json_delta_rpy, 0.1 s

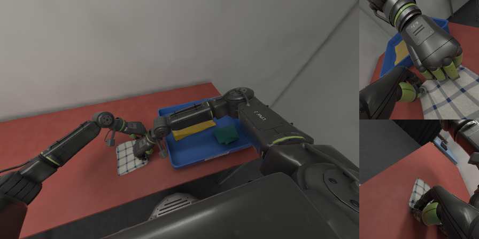R 364 67 22, 0 0 -100, 0 100 0, 3, tips 14 37 124, 21 54 126, 4 56 125, -14 55 123, -30 57 111. L 469 80 21, 0 1 -100, -1 100 1, 1, tips 17 -45 124, 21 -61 125, 4 -59 125, -13 -56 122, -30 -61 110. Base. Camera 96 -21 608, 59 -19 -78, -30 -96 0

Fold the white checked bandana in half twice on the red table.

{"right": {"position": {"x": 0.2, "y": -2.3, "z": 0.9}, "grip": 0.48, "thumb": {"thumb_x": -0.2, "thumb_y": -3.6, "thumb_z": 0.1}, "index": {"index_x": -0.8, "index_y": 1.0, "index_z": -1.2}, "middle": {"middle_x": 0.2, "middle_y": 2.9, "middle_z": -0.5}, "ring": {"ring_x": 1.2, "ring_y": -0.1, "ring_z": -0.7}, "little": {"little_x": 0.4, "little_y": 1.9, "little_z": -0.7}}, "left": {"position": {"x": 0.0, "y": -1.5, "z": 0.5}, "grip": 0.50, "thumb": {"thumb_x": 0.2, "thumb_y": 4.2, "thumb_z": -0.2}, "index": {"index_x": -0.1, "index_y": -2.4, "index_z": -0.3}, "middle": {"middle_x": -0.1, "middle_y": -2.8, "middle_z": -0.2}, "ring": {"ring_x": 0.4, "ring_y": -2.1, "ring_z": -0.3}, "little": {"little_x": 0.4, "little_y": -2.2, "little_z": -0.4}}}
